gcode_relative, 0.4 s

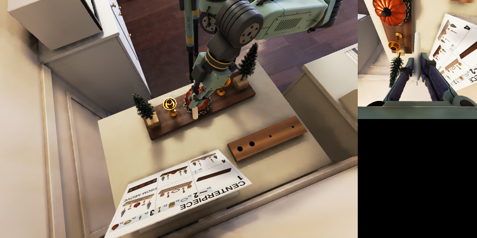R 662 -36 284, 25 -35 -90, 82 58 0, 16. Base. Camera 906 7 754, -34 -16 -93, -15 98 -12

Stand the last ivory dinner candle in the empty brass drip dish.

G91 G1 X-35.4 Y-80.7 Z20.3 A-0.2 B-0.1 C3.9 S8.3
